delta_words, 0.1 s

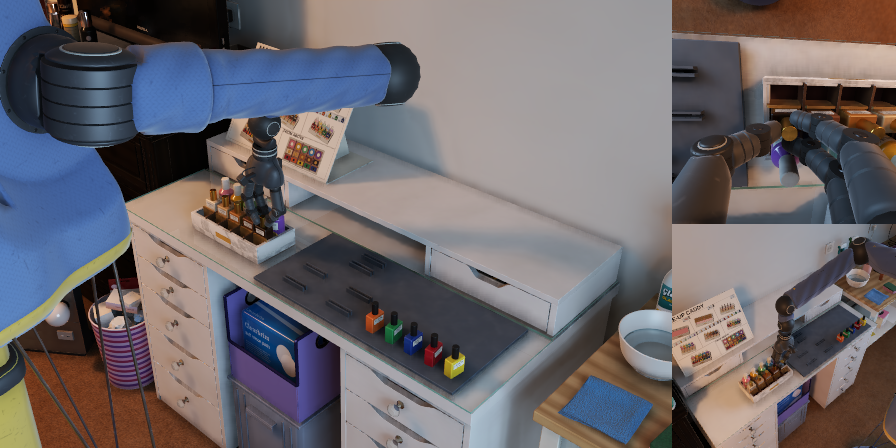R -187 1028 1752, -5 100 6, -70 -8 71, 2, tips 0 -13 176, 15 16 178, -15 8 177. Base. Camera 1136, -1 51 86, 100 1 0

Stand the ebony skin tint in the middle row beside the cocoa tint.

R right 0 open 2t500498500i500501500m500502500
